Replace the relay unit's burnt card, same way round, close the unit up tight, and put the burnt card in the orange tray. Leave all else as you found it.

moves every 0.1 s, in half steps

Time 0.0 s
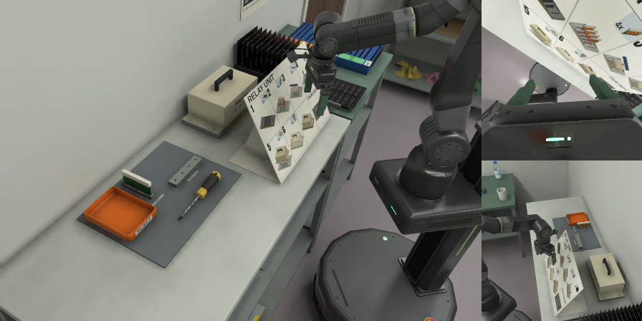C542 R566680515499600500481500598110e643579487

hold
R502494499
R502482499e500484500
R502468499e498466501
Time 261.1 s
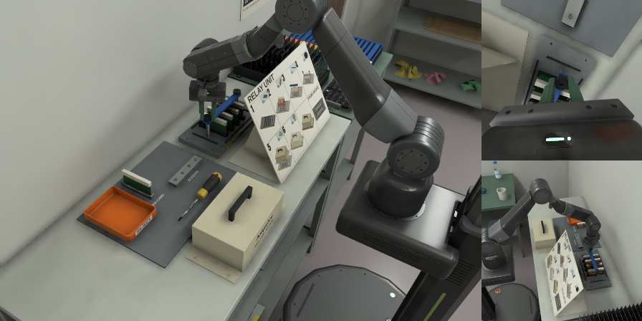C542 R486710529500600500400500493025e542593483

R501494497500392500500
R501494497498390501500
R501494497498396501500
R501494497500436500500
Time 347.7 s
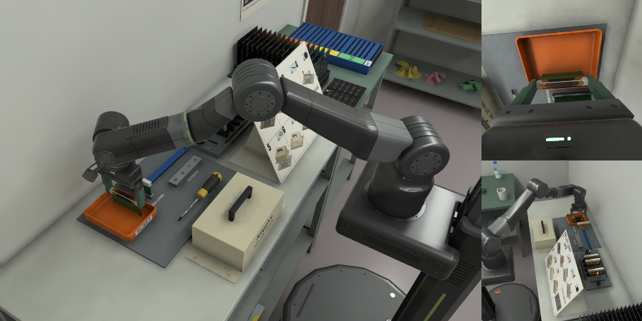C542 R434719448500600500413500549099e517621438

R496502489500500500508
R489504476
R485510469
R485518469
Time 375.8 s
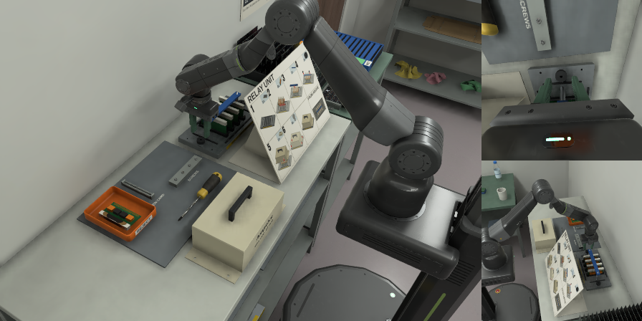C542 R480720520500600500414500551040e536598479

R503546497
R502538499
R502526499
R502512499
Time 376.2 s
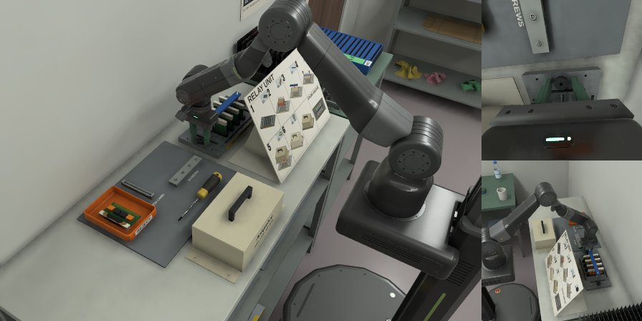C542 R480727520500600500414500551040e533603480

hold
hold
R502498499500500500460
hold
hold
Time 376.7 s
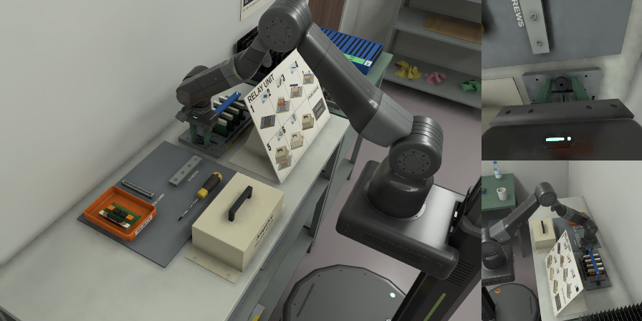C542 R480727520500600500414500551040e533603480

hold
hold
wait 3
R502478499
R500452500
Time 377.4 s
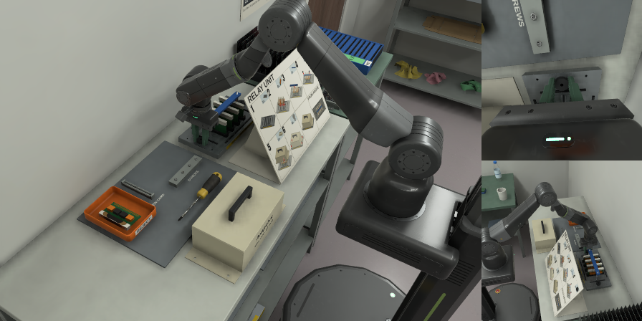C542 R480726520500600500414500551025e534602480

R500424500
R502410499
R504408500500492500500
R506422504500480500500
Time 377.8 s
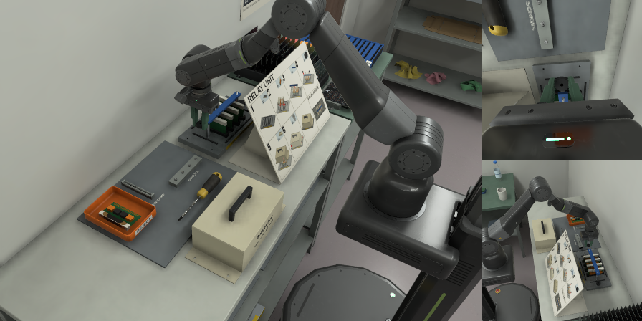C542 R480708520500600500413500549025e540593477

R510456509499450498500
R516486513499422498500
R521502516500408500500
R521502516499404503500
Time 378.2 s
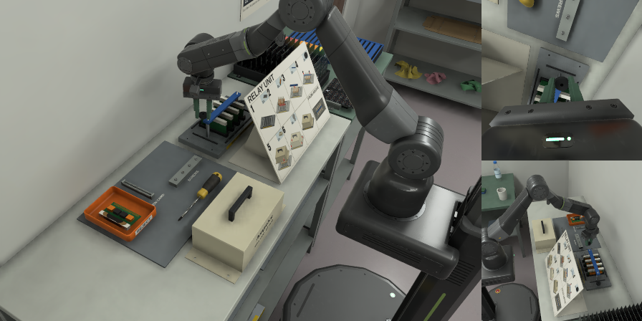C542 R483703523500600500400500501025e543590478

R521500516498406501500
R520500514500412500500
R517500511500424500500
R514500510500438500500
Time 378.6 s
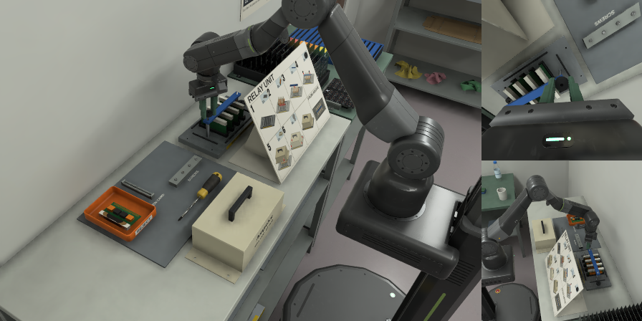C542 R487703525500600500416500445025e545589480

R509500507500456500500
R506500504501472502500
R504498500501486502500
R502498499
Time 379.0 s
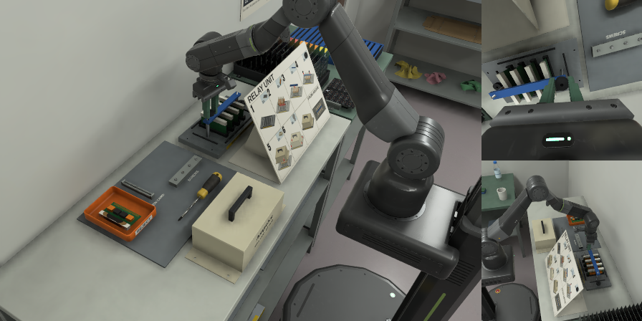C542 R488704527500600500436500423025e545589481

hold
hold
R502498499
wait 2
R493502505
R486508509
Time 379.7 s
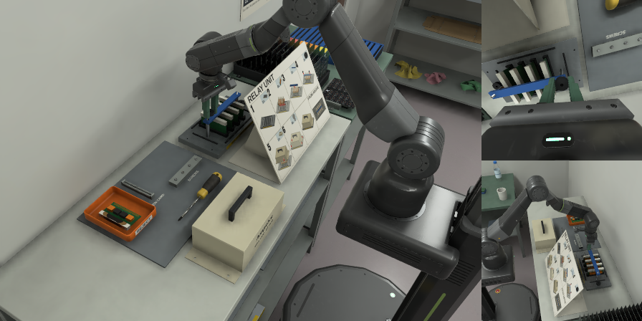C542 R487704527500600500436500423025e545589481

R490514508
R497516503
R500512500
R502510499
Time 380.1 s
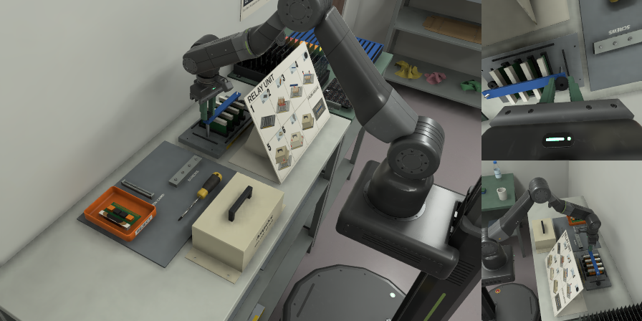C542 R486707528500600500436500423025e543592482

R502510499
R502512499
hold
hold
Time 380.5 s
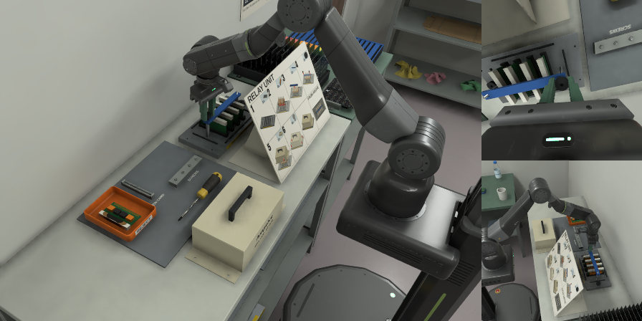C542 R486708529500600500436500423025e543593482

hold
R499512498
R501512497
R500512496
hold
R502512495
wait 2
R503512497
R505512496
R506512498
R506512500
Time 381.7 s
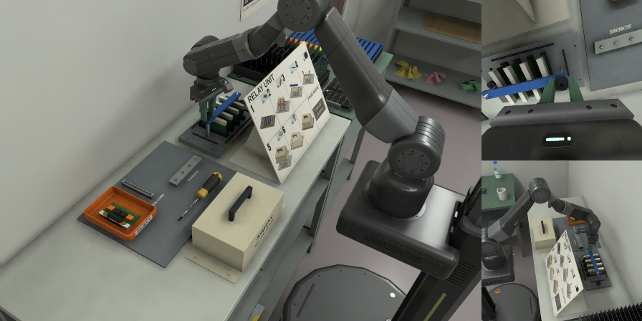C542 R486708529499600501436500423025e543592482

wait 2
R504512500
hold
R503512501
R500512500
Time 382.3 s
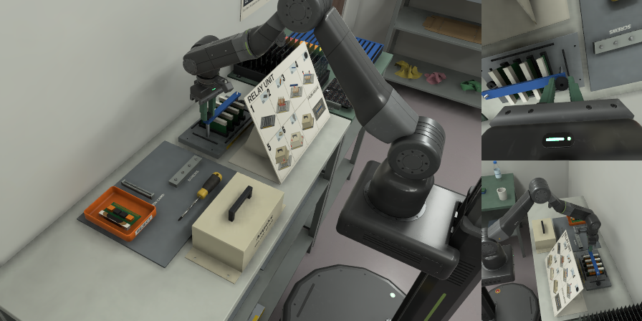C542 R486708529499600500436500423025e543593482

hold
hold
R499512498
R499512496
hold
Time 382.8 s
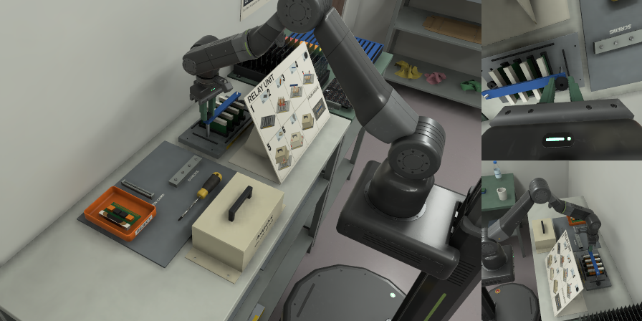C542 R486708529500600500436500423025e542593482

R500512494
hold
hold
R502512495
R504512494
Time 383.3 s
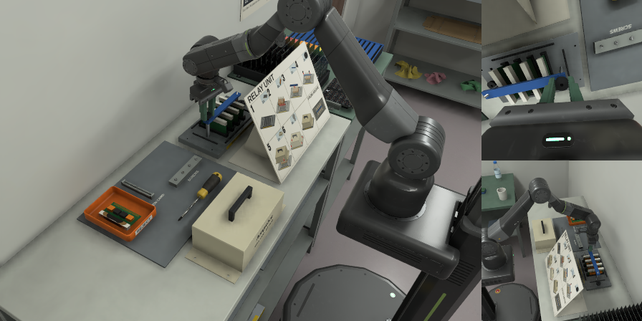C542 R486707529500600501436500423025e542593482

hold
R506512493
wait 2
R507512495
R508512497
hold
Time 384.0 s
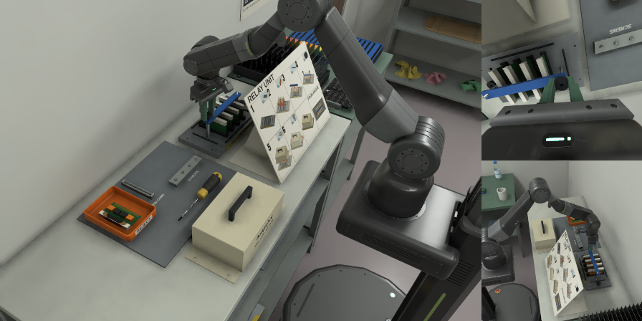C542 R486707528499600501436500423025e543592482

R508512499
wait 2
R506512500
R505512502
hold
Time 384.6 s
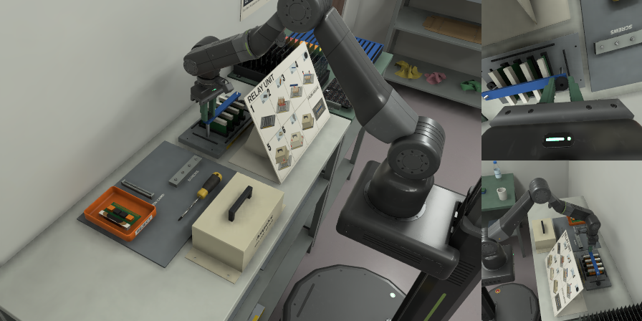C542 R486709529500600500436500423025e543593483

R501508502
hold
hold
R501500504500546500500
R501500504500592500500
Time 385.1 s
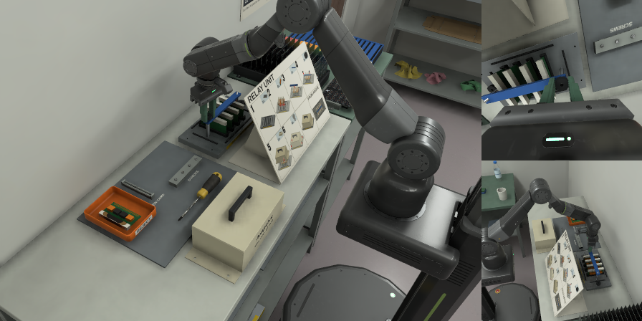C542 R486709529500600500427500432025e542593483

R501500504502610499500
R501500504502612499500
R501500504502614499500
R501500504502614499500
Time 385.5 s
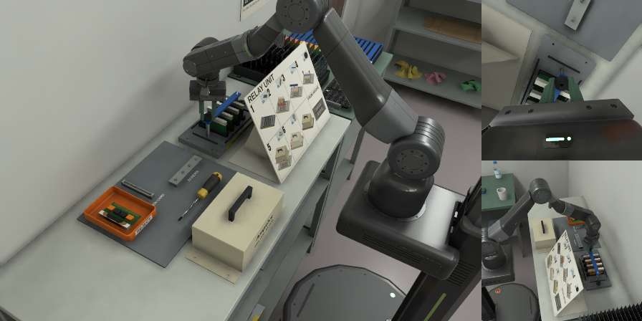C542 R486709529500600500400500507025e542593483

R501500504502614499500
R504500505502614499500
R504500505499614498500
R504500505499614498500
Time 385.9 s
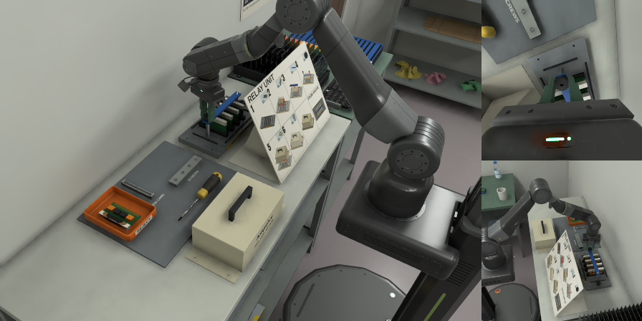C542 R486709529499600500438500579025e542593483

R505500502501612497500
R505500502501612497500
R505500502500614500500
R505500502500614500500
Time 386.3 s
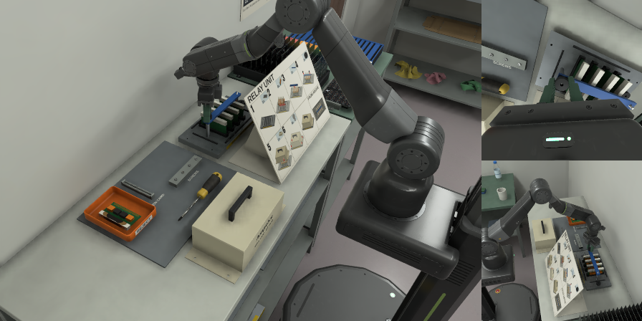C542 R485709529499600500516500599025e542593483

R505500502499614498500
R504500500499614498500
R504500500499612498500
R504500500499612498500
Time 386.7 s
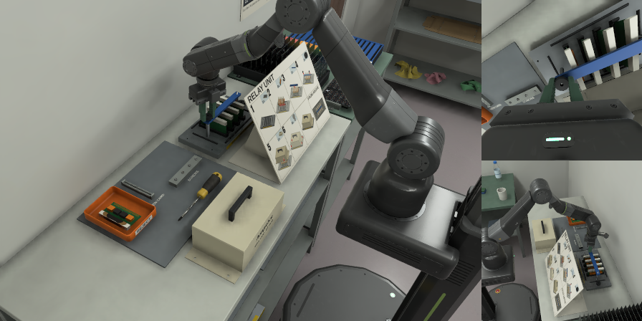C542 R486709529499600500584500554025e542593483

R504500500499612498500
R504500499499612498500
R504500499499612498500
R502500499499612498500
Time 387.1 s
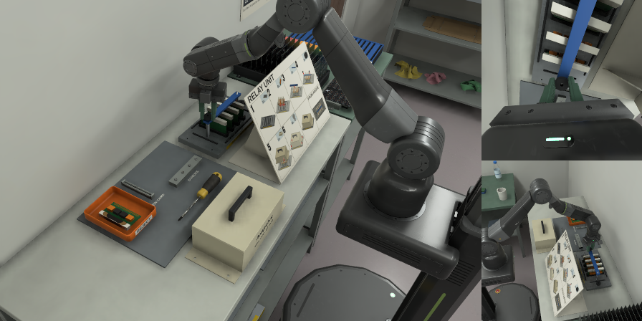C542 R486709529499600500597501474025e542593483

R502500499499612498500
R502500499499612498500
R502500499500612500500
R500500500500612500500
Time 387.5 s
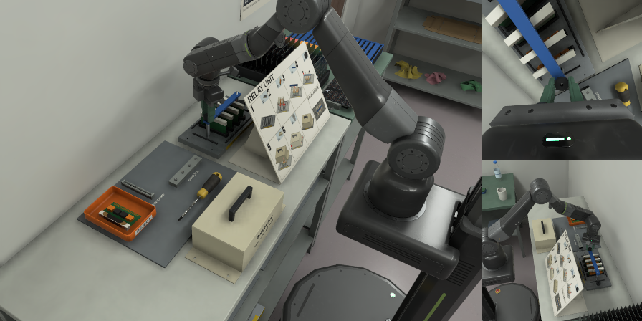C542 R486709529500600500546500411025e542593483

R500500500500612500500
R500500500500604500500
R501500502500566500500
R501500502500526500500
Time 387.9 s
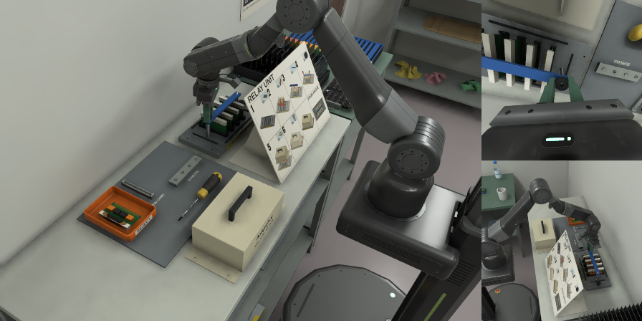C542 R486709529500600500478500402025e542593483

hold
hold
R499500503500498500510
R499498503500490500509
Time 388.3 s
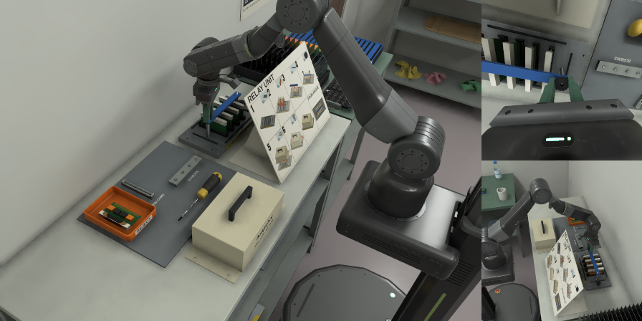C542 R486709529500600500476500403025e542593483

R499498503500452500500
R501498502500412500500
R504498499500392500500
R503498497500388500500
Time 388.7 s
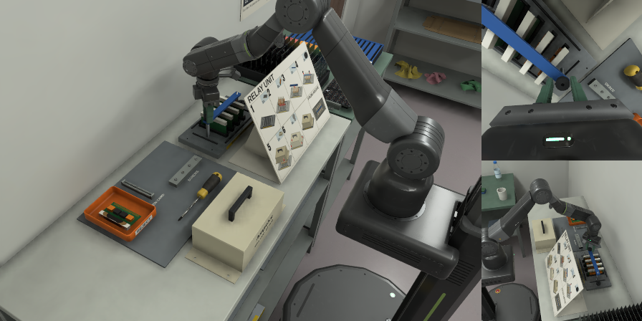C542 R486709529500600500539500408034e542593483

R501498497500388500500
R500498500500388500500
R502498499498388501500
R502498499498388501500
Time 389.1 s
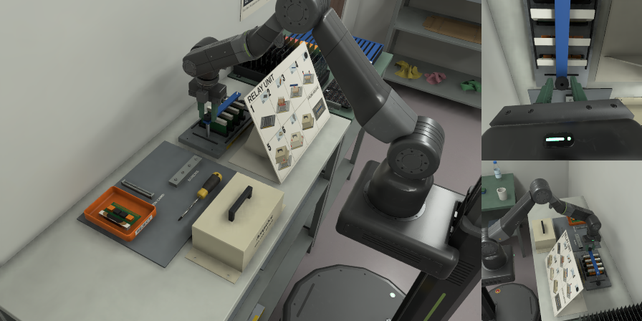C542 R486709529500600500594500467034e542593483

R502498499500388500500
R502498499500388500500
R502500499498388501500
R502500499498388501500
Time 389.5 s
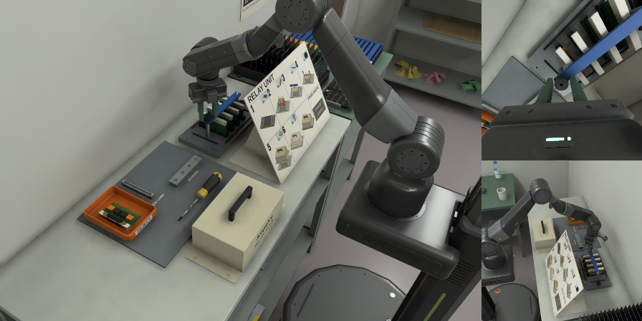C542 R486709529500600500588500548034e542593483

R502498499500388500500
R502498499501388502500
R502498499500388500500
R502498499500388500500
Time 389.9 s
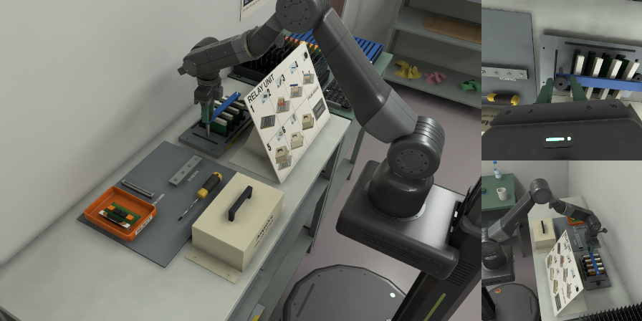C542 R486709529500600500523500597034e542593483

R501498497500388500500
R502498499500390500500
R502498499500390500500
R502500499498388501500
